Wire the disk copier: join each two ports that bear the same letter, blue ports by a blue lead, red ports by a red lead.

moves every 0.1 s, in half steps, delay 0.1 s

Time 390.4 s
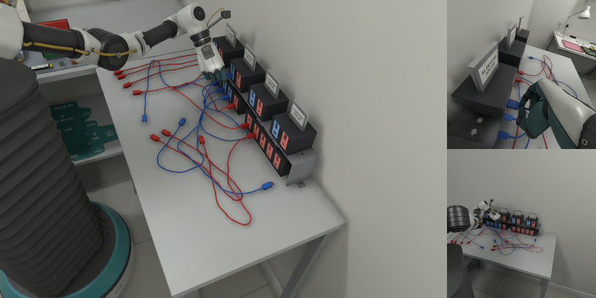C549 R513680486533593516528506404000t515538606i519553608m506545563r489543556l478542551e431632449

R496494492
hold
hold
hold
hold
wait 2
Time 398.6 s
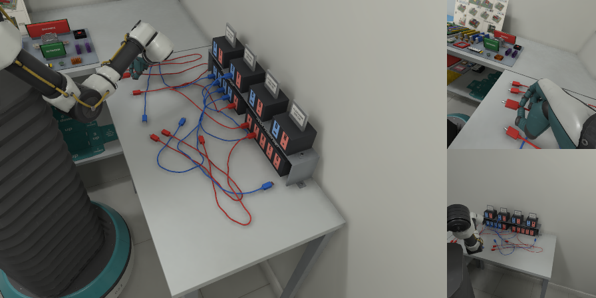C549 R430695503461591490468496595000t517537606i519552608m507543568r490540560l479539554e413659425

R521486421500570500500t502509496i502491495m500500497l500501498
R524488424500568500500t502510495i502490494
R531490424500568500500t502511495m500501498r500501499l500501499
R537492426499568502500
R546494427499568502500m500501499r499501499l500501499
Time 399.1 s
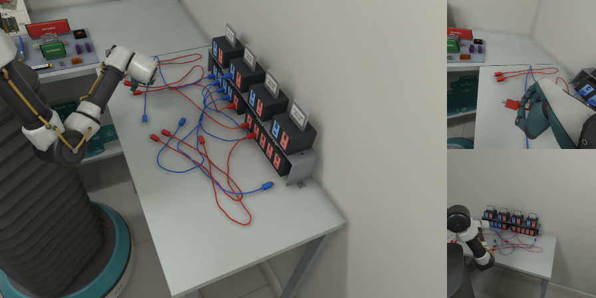C549 R437692484462591514527496596000t517537606i519552608m507544564r490541557l478541552e410665390

R551496430500566500500
R562500431500568500500
R570502434500568500500r500502499
R579506435500568500500
R584508435500568500500
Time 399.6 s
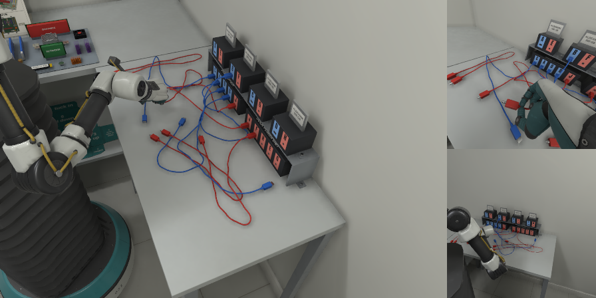C549 R453692467475591533575497566000t517537606i519552608m507545563r490543556l478541551e410659365

R587510438500570500500
R587510438498570499500
R588510436498572499500
R587510438498570499500
R589510439498570499500
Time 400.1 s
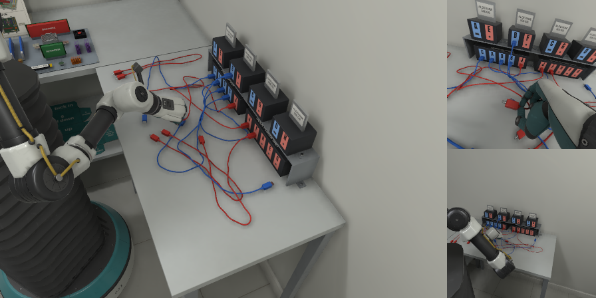C549 R475694451497591542599497513000t517537606i519552608m507545563r490543556l478541551e415652356

R589510439498570499500
R590508437498570499500
R590508437498572499500
R591508438498572499500
R587510440497572501500
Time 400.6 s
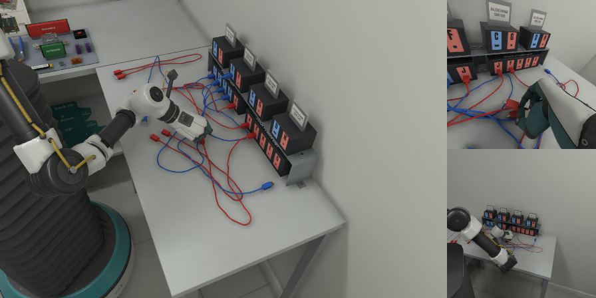C549 R498697436522590537589497455000t517537606i519552608m507545563r490543556l478541551e422651359

R587508440497570501500
R587508440498570499500
R589506441498570499500
R585506444498568499500
R581510458500556500500
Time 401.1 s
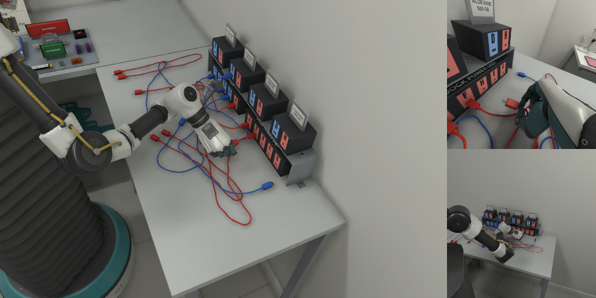C549 R521699420538591518549496413000t517537606i519552608m507545563r490543556l478541551e431652374

R572520478499538502500
R559526501499520502500
R544524513498508499500
R527516513
R509508508
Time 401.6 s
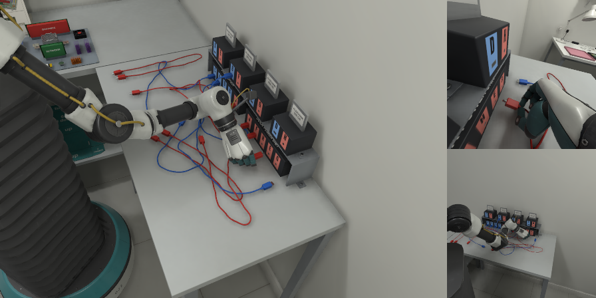C549 R537705417541591508527496404000t517537606i519552608m507545563r490543556l478541551e440649397

Rt502509495i502491494
Rt501506497i501494496m500501499
Rt501505498i501495497
hold
hold
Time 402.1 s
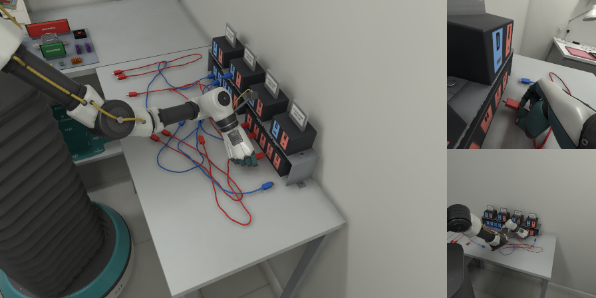C549 R538706417542591508527496404000t517537606i519552608m507546562r490543556l478541551e441649400

hold
hold
hold
hold
R501496498499496502500
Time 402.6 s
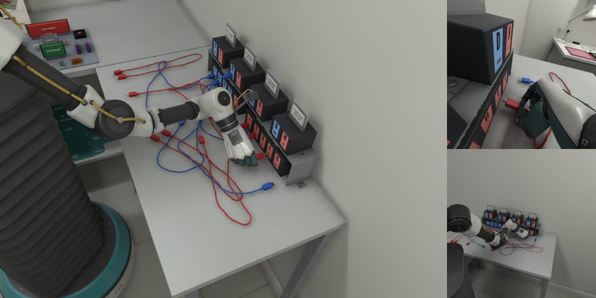C549 R538706417542591508527496404000t517537606i519552608m507546562r490543556l478541551e441649400

R502496497497492505500
R504496498497490505500
R503498499497492505500
R503498499497494501500
R503496502
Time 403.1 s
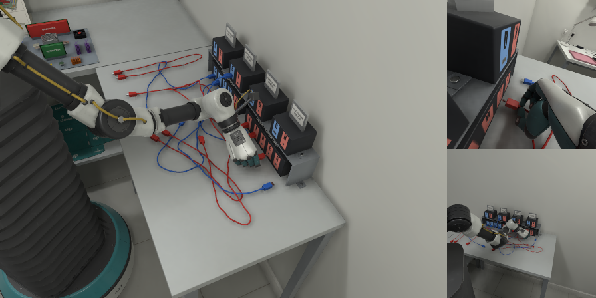C549 R539706417538592508533495406000t517537606i519552608m507546562r490543556l478541551e441648400

R503496502
R503496502
R503496502
R503494502500500500500
R505492503
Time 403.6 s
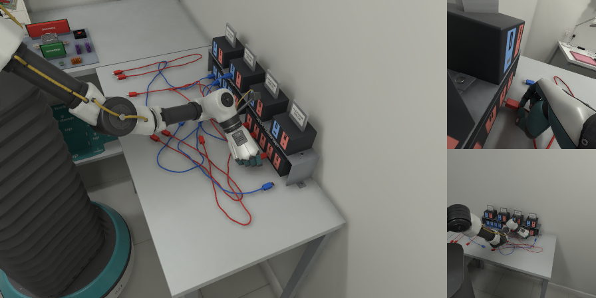C549 R540706418538592508534494406000t517537606i519552608m507546562r490543556l478541551e442648401

R505490503t501506497i501494496m500499501
R503492502500500500500t502507497i502493496
Rt502508496i502492495
Rt502509495i502491494
R502492504t501510495i499490494
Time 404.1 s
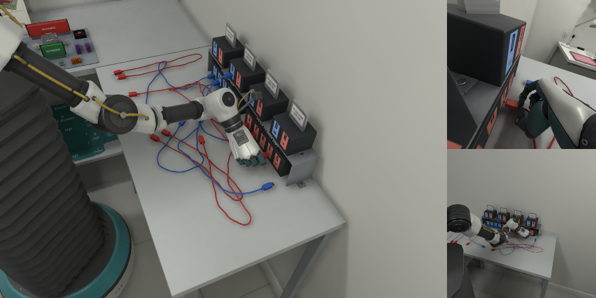C549 R541706417538592508533494406000t518537606i523552609m507545563r490543556l478541551e443647403

Rt501511494i499489493
hold
hold
R506492506
R511488509
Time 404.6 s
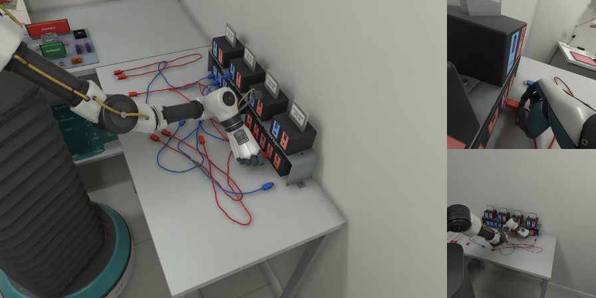C549 R541706418538592508534494406000t516537606i520552608m507545563r490543556l478541551e443647403

R514486514
R518488517
R521490519
R521492519
R524492518
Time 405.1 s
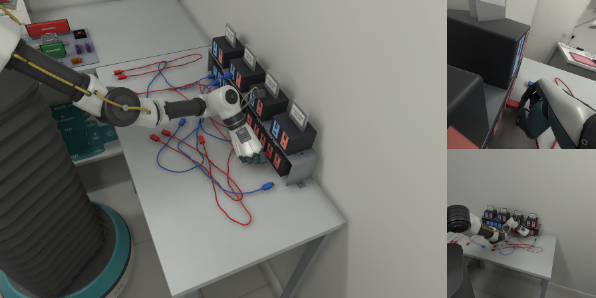C549 R543705419537593507533494406000t516537606i520552608m507545563r490543556l478541551e444645407

R521492516
R514492512
R506492506
R499494502
R496494499
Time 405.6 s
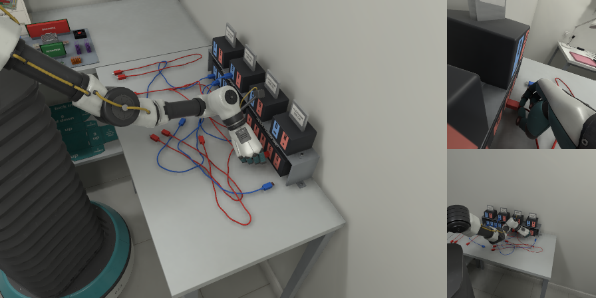C549 R543705419538592508533494406000t516537606i520552608m507545563r490543556l478541551e444645407

R496494499
hold
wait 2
Rt503508496i501492495m500501499
Rt502505498i500494497
hold
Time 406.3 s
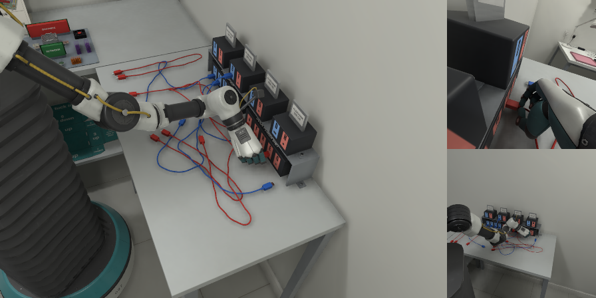C549 R542705419538592508534494406000t516537606i520552609m507545563r490543556l478541551e443646404

hold
Ri501494496
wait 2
R498496499t502505498i501496497m500499501r500499501l500500501
Rt502500499i500502498m500499505r500498504l501499503
Rt501495501i499509499m500499506r500498507l501498507
Rt501493500i499511499m500499506r500498508l500498504
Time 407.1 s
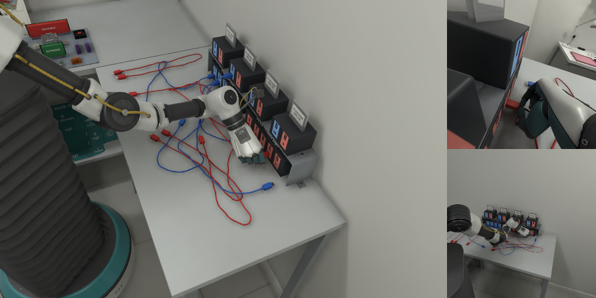C549 R542705419538592508534494406000t517536606i519554608m507544565r490542558l478541553e443646404

Rt501493501l500499502
Rt500497500r500499503l500500502
Rt500499500m499500505r500500502
hold
R494484498m500500504l501500502
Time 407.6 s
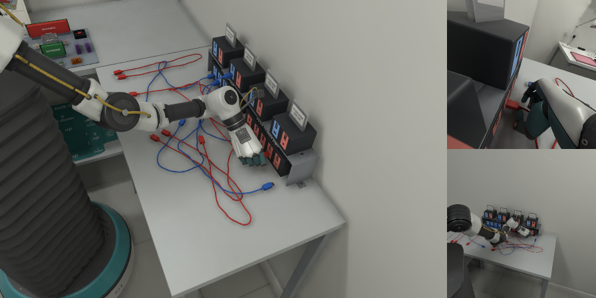C549 R543705418538592508534494406009t517530607i518564607m506543572r490540566l478539558e443646404

R486466496
R471452493500496500500
R451448494500490500500
R439450498500484500500
R423464519500466500500
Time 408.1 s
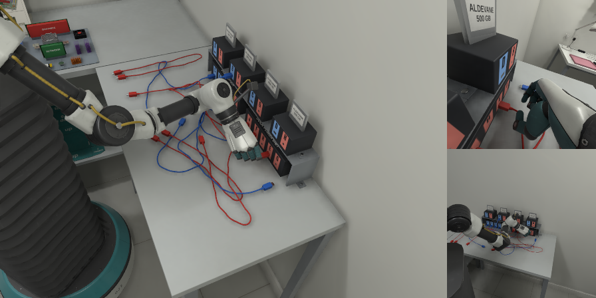C549 R536696418538592510538494407009t517530607i518564607m506543574r490540566l479539560e442648393

R409480540502446501500
R396494556502434501500
R398496560502432501500
R398496564500430500500
R400494564502430501500
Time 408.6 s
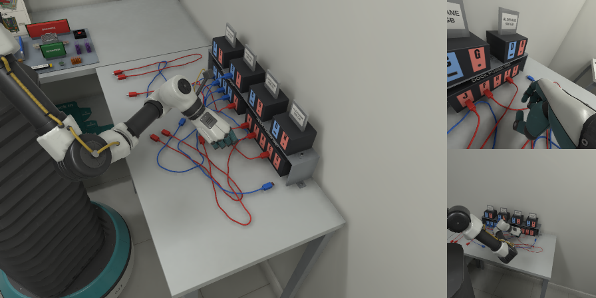C549 R513693429529592526576495435009t517530607i518564607m506543574r490540566l479539560e433649369

R399496562502430501500
R401496562502430501500
R400496564502430501500
R402496565502432501500
R402496565502432501500
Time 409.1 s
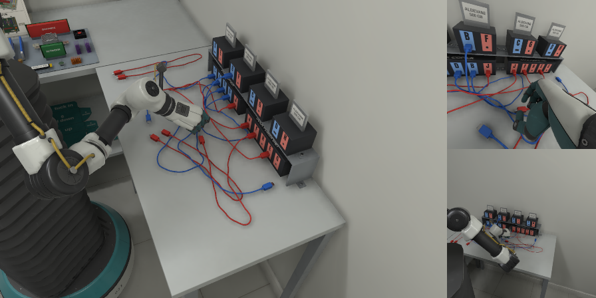C549 R487692444509592538599495489009t517530607i518564607m506543574r490540566l479539560e423649357

R404496566502432501500
R403496567500430500500
R404496569500430500500
R410496570502430501500
R419498571501432503500
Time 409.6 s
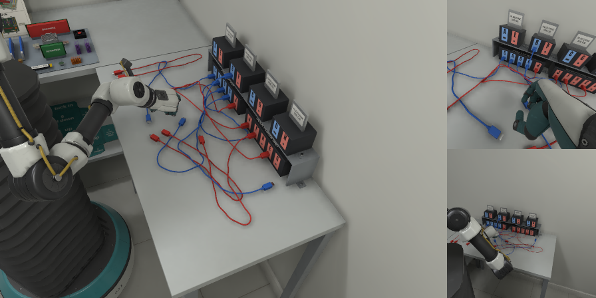C549 R462691460486592537589495546009t517530607i518564607m506543574r490540566l479539560e413654358

R433502573501432503500
R443506575499430502500
R456508577499430502500
R466508581501430503500
R475510582502432501500
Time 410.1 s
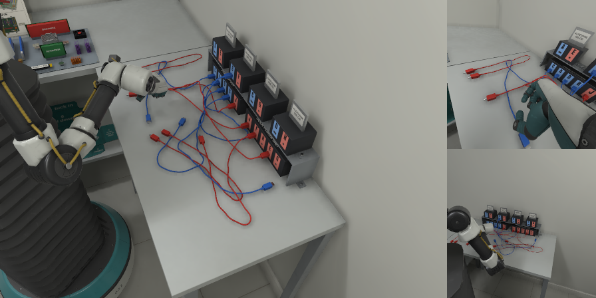C549 R447693477467592522549497587009t517530607i518564607m506543574r490540566l479539560e412661373

R480512580500432500500
R484512578500434500500
R483510573499438502500
R486520551502458501500
R491532528502478501500
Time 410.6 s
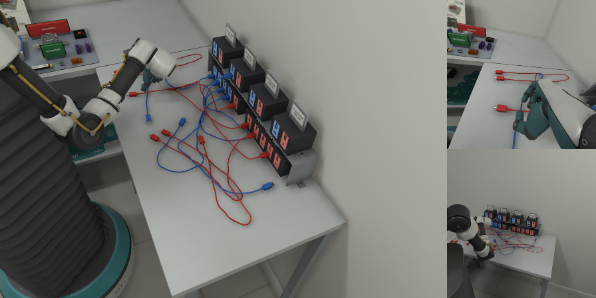C549 R442696495459591501495497600009t517530607i518564607m506543574r490540566l479539560e418662403

R497530505500492500500
hold
hold
hold
hold
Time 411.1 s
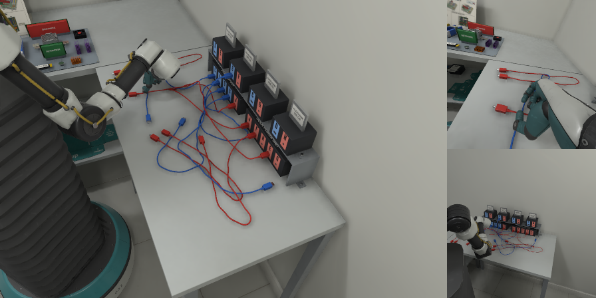C549 R441701496459591498489497599009t517530607i518564607m506543574r490540566l479539560e418661410

hold
R497498501
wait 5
R499498502
hold
hold
hold
R488508497
R479518496
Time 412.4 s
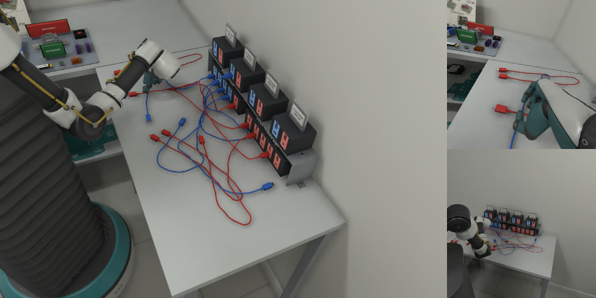C549 R442701497459591499489497599009t517530607i518564607m506543574r490540566l479539560e418661410

R473528494
R476530493
R482530495
R491524499t500505500i500496501
R491514499
